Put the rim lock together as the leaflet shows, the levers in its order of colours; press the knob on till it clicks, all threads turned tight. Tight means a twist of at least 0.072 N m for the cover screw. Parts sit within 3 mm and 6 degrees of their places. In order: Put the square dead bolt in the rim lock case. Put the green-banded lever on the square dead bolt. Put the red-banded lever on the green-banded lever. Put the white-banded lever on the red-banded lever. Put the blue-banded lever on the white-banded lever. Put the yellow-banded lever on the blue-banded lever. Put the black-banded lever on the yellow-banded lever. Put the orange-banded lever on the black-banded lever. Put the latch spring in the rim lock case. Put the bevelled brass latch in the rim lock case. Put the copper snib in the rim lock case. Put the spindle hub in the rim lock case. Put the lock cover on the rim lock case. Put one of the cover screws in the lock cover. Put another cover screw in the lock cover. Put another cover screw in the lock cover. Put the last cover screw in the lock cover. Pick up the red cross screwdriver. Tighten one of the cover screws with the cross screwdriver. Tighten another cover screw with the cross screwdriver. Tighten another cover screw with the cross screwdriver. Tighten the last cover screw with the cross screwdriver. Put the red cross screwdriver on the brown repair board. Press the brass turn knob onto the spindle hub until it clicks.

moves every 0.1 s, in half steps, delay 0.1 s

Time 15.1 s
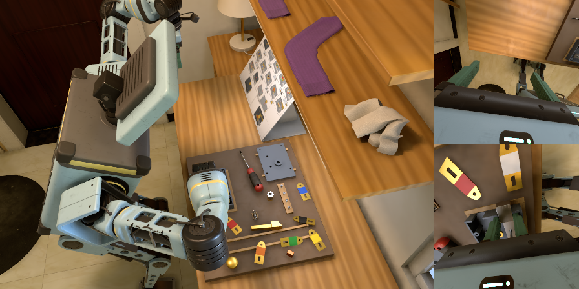C551 R483779410500600502401501485025e487691340 L458710534500600500512500401110e399682576

R500496500
R498476500
R502454498e485470491
R523448488
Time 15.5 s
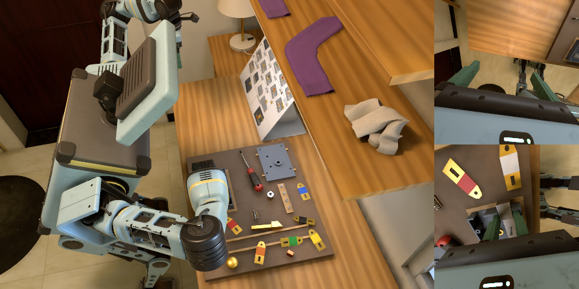C551 R483775410500600502401501485028e486690339 L458710534500600500512500401110e399682576

R546456474500502500500
R568476460
R584492451498502502540
R591500448498502502540e486514471
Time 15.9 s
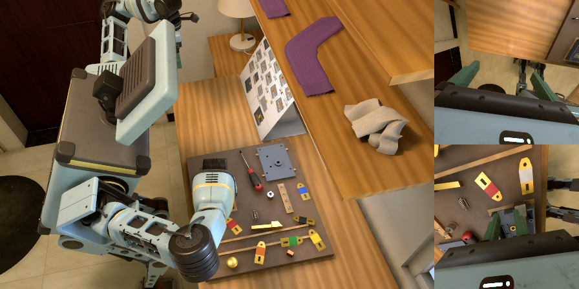C551 R495767404500600502401500486028e481687332 L458710534500600500512500401110e399681576

R591500446500502500540e488512477
R591500448500502498539e492512481
R591500448498502498500
R591500448
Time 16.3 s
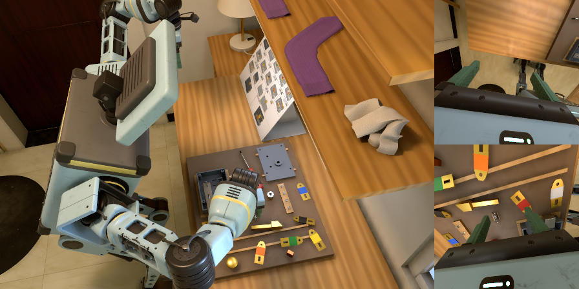C551 R515767392500600502401500487081e479691327 L458710534500600500512500401110e399682576

R591500448498502500500
R591500448
R587500449498502498500
R578500455e516510519
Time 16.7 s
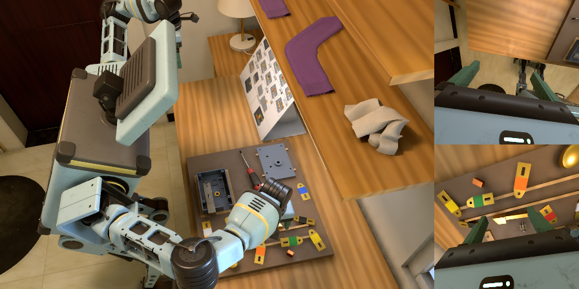C551 R535767381499600501401500489084e481694328 L458710534500600500512500401110e399682576

R568500462500502498500e516506521
R550500474
R534500483
R515500491
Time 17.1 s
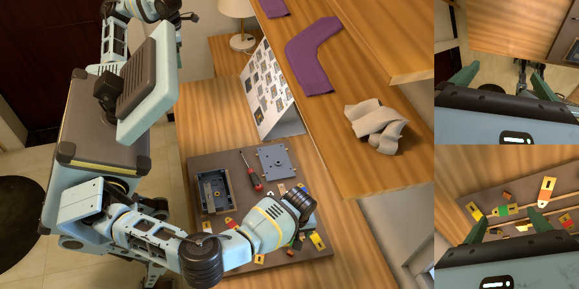C551 R548767373500600501401500490084e484697332 L458710535500600500512500401110e399682576

hold
R500500500
hold
R500500502500500500493
R500502504508500501500
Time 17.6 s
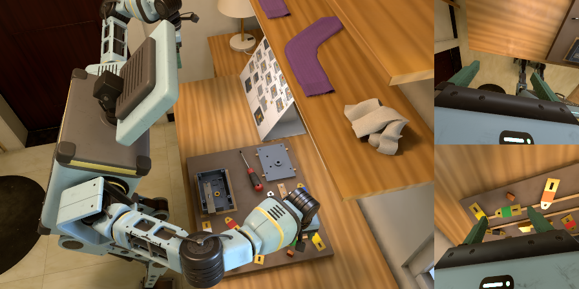C551 R549767373500600501401501490084e485697332 L458710534500600500512500401110e399682576

R499502506516500503500
R499502506526502504500
R499502508532502505500
R499504508534500507500
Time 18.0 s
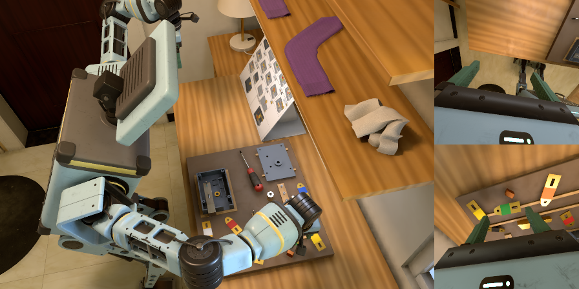C551 R549767374499599512400500490077e484700330 L458710535500600500512500401110e399682576

R499502510536500507500
R499502510536502505500
R499504508534502505500
R499514506526500504500
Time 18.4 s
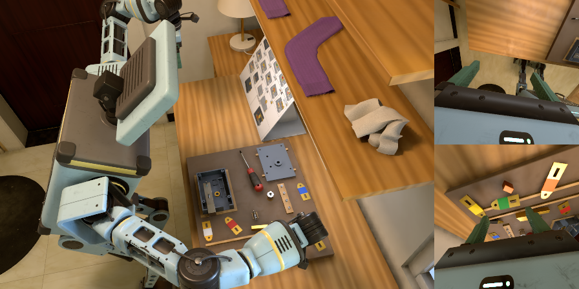C551 R549768376494593537400498490077e482706325 L458710535500600500512500401110e399682576

R500528504516500501500
R500540502508500501500
R500544502
R500538502
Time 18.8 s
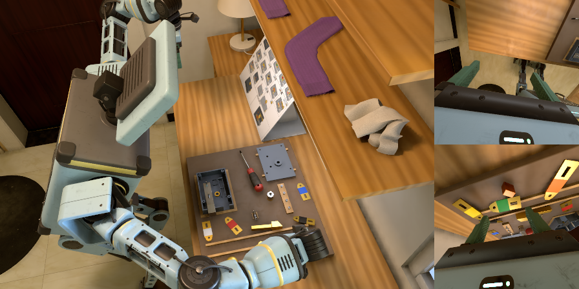C551 R549773377492587550401497490077e481712324 L458710535500600500512500401110e399682576

R500526500
R500512500
R500504500
hold
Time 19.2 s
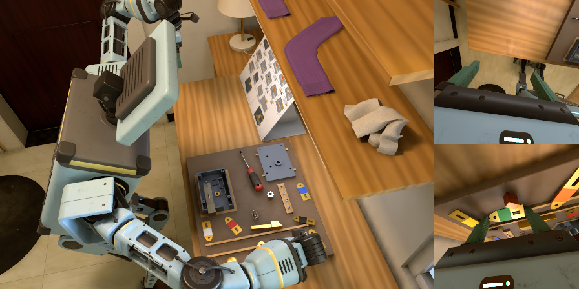C551 R549779377492586550401497490077e482715325 L458710534500600500512500401110e399682576

R500504500500500500489
Re498494500
hold
hold
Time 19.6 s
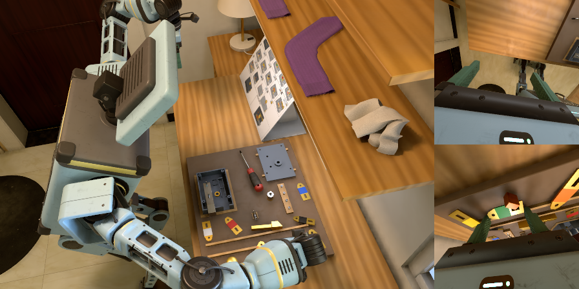C551 R549779377492586550401497490072e482715325 L458710534500600500512500401110e399682576

hold
hold
R500478500
R496452502498498500500
R485440511496490500500
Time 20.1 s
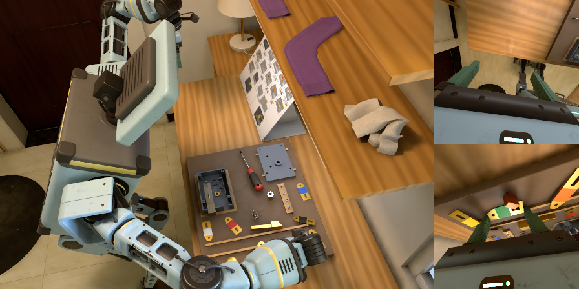C551 R549778377492586550401497490072e482714325 L458710534500600500512500401110e399682576

R466448523494478499500
R442472541488462497500
R421494555484450495500e502472504
R412504561483444492500
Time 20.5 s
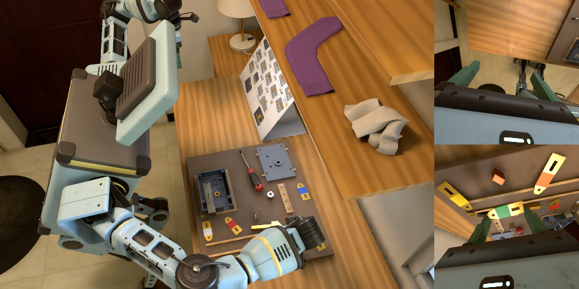C551 R541767382486589543403498474072e481708324 L458710534500600500512500401110e399682576

R412504561485442491500
R415504559487442491500
R416504561487442489500
R418504561487442487500e517478532
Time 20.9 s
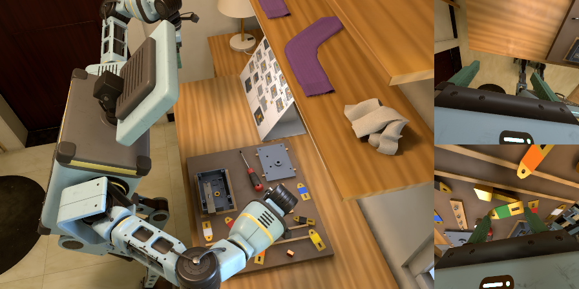C551 R522768395478595524423499436072e482703326 L458710534500600500512500401110e399682576

R418502561489444487500e519472538
R418502563491444485500
R420504563493442483500
R422504564497442484500
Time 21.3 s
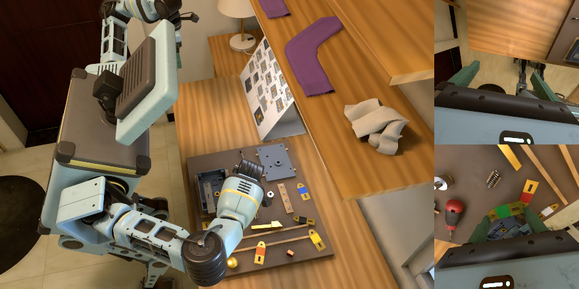C551 R504769409483598506458498409072e486698335 L458710535500600500512500401110e399681576

R424504562499444484500
R431502558499450484500e519478560
R439500551501458486500
R457500536501470490500
